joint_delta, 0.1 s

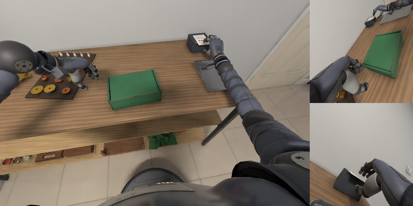R joints 37 35 -18 57 11 10 28, 778 -437 877, 88 -1 -47, 47 -1 88, 36, tips 15 21 124, 21 72 126, 4 72 125, -12 73 122, -28 75 109. L joints 57 55 -45 118 68 -73 18, 519 180 938, 7 -5 -100, -81 59 -9, 40, tips 15 -20 124, 21 -74 125, 4 -75 125, -13 -75 121, -28 -77 109. Torso joints 605. Base. Head -10 55. Camera 121 -13 1306, 56 -10 -82, -17 -98 0

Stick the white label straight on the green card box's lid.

R554485466424495528509499t500500501i500499500r500500500l500500500 L500500500500500500500501t500500500i500500500m501501500r500501500l500501500 B500500500
